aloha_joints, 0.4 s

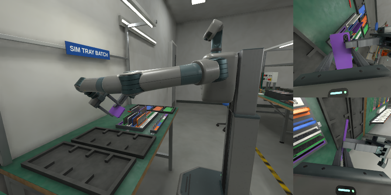R joints 79 5 -83 85 -118 53 -66, 682 244 964, 35 62 -70, 35 61 71, 8. L joints 82 39 -82 53 127 -100 -13, 669 282 950, -35 -61 -71, -35 -62 71, 75. Torso joints 683. Base. Camera 152 997 1193, 37 -91 -19, -93 -37 -2
[1.428, 0.681, -1.439, 0.918, 2.213, -1.748, -0.229, 0.58, 1.386, 0.080, -1.443, 1.486, -2.061, 0.922, -1.153, 0.06, 0.683, 0.000, 0.000, 0.000]

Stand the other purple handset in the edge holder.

[1.428, 0.681, -1.438, 0.914, 2.214, -1.751, -0.232, 0.78, 1.385, 0.081, -1.443, 1.487, -2.062, 0.924, -1.148, 0.00, 0.683, 0.000, 0.000, 0.000]
